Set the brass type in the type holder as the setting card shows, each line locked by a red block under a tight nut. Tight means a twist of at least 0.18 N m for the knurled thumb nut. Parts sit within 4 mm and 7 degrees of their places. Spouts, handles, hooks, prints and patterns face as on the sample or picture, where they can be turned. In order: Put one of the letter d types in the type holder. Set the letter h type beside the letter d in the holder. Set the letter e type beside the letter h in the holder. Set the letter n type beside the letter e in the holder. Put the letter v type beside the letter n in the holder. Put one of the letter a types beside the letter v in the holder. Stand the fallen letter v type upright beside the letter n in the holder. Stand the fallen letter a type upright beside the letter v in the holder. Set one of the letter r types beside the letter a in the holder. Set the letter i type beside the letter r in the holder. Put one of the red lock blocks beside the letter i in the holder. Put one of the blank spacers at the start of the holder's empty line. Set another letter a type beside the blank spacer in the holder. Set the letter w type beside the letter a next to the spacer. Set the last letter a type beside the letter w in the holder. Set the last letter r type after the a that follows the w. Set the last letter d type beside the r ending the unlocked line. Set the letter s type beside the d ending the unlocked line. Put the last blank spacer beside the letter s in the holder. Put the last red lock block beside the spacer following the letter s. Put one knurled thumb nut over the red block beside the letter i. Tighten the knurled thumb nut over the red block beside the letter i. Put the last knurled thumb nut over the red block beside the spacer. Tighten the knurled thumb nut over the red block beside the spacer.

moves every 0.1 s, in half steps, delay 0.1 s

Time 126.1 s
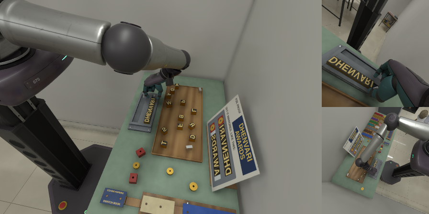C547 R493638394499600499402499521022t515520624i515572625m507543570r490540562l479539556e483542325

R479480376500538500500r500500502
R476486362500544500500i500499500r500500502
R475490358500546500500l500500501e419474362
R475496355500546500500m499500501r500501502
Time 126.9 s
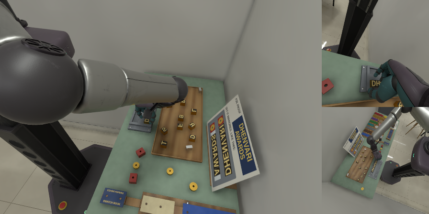C547 R487635351500600501423499564022t515521624i515572626m506543574r490540566l479539559e458533284

R479528376500542500500e409508432
R481534394499534498500e422518448
R488532428499524498500
R492532458
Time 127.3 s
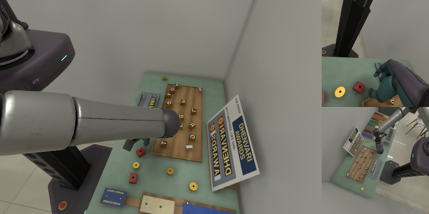C547 R484639331500600501440499580022t515521624i515572626m506543574r490540566l479539559e444535274

R496524483
R498514494498502501500
hold
hold
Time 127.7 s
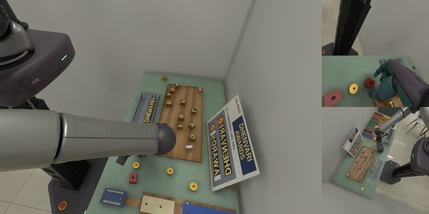C547 R484643327500600500443500582022t515521624i515572626m506543574r490540566l479539559e443537273

hold
hold
R498498501
R500498503
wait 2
R500506503
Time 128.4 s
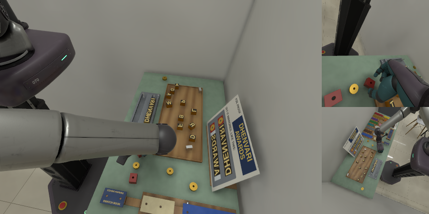C547 R484643328500600500443500582022t515521624i515572626m506543574r490540566l479539559e443537273

R498514504
R498522504500498497500
R498524504t500504501i500494500
R500522503
